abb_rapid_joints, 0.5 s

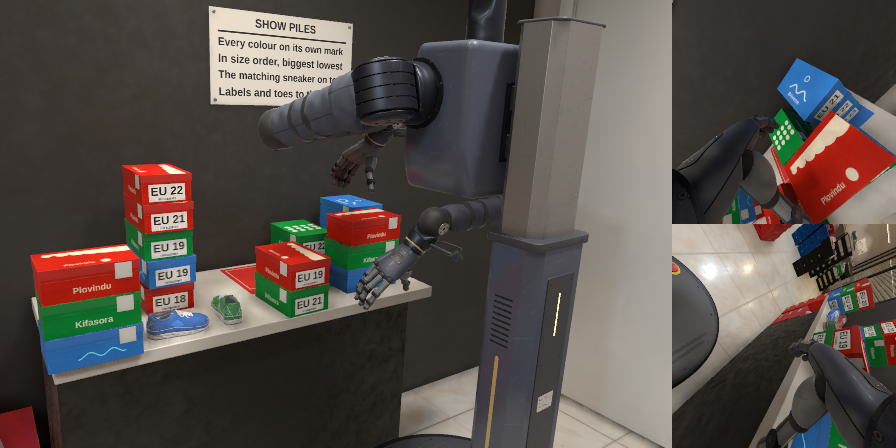R joints 24 34 -87 119 9 -51 -12, 274 10 24, 40 -4 -91, -9 99 -9, 96, tips 15 -25 115, 21 119 116, 4 120 117, -13 120 113, -27 112 96. L joints 75 8 -85 107 42 -109 77, 460 -29 263, -5 28 -96, -99 11 8, 96, tips 15 26 116, 21 -118 116, 5 -120 117, -13 -120 114, -28 -116 93. Torso joints 654. Base. Camera -664 855 508, 78 -57 -23, -58 -81 4
T_ROB_R: MoveAbsJ [23.7,33.6,-86.9,118.8,8.7,-51.4,-11.9], vmax, fine, tool0;
T_ROB_R: g_MoveTo 96.0;
T_ROB_R: Set_thumb [15.1,-25.3,115.4];
T_ROB_R: Set_index [21.2,118.7,116.2];
T_ROB_R: Set_middle [4.4,119.5,117.1];
T_ROB_R: Set_ring [-12.8,119.7,113.3];
T_ROB_R: Set_little [-27.2,112.4,96.3];
T_ROB_L: MoveAbsJ [74.5,7.9,-84.8,107.0,41.7,-109.0,77.0], vmax, fine, tool0;
T_ROB_L: g_MoveTo 96.0;
T_ROB_L: Set_thumb [15.2,25.6,115.5];
T_ROB_L: Set_index [20.8,-118.4,116.1];
T_ROB_L: Set_middle [4.5,-119.7,117.4];
T_ROB_L: Set_ring [-12.5,-120.0,113.9];
T_ROB_L: Set_little [-28.4,-116.3,93.1];
Set_torso [654.3];
Set_base [0.0,0.0,0.0];

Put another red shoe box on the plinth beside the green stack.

T_ROB_R: MoveAbsJ [23.7,33.5,-86.9,118.7,8.6,-51.3,-11.9], vmax, fine, tool0;
T_ROB_R: g_MoveTo 95.4;
T_ROB_R: Set_thumb [15.4,-25.0,115.0];
T_ROB_R: Set_index [21.3,118.6,116.3];
T_ROB_R: Set_middle [4.5,120.4,117.0];
T_ROB_R: Set_ring [-12.8,119.8,113.3];
T_ROB_R: Set_little [-28.0,114.7,93.8];
T_ROB_L: MoveAbsJ [76.4,3.1,-94.0,103.8,45.0,-108.1,93.0], vmax, fine, tool0;
T_ROB_L: Set_thumb [15.2,25.7,115.5];
T_ROB_L: Set_index [20.9,-118.4,116.2];
T_ROB_L: Set_middle [4.6,-119.7,117.4];
T_ROB_L: Set_ring [-12.6,-120.1,113.8];
T_ROB_L: Set_little [-28.5,-116.6,93.4];
